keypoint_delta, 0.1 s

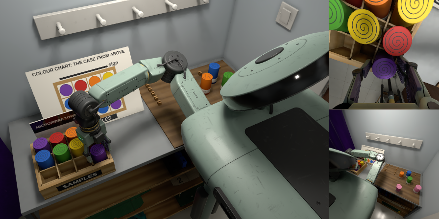R -227 824 556, 1 100 -1, 65 0 76, 64. Base. Camera 1709, 2 73 69, 100 -2 0

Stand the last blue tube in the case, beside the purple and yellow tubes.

R500494500
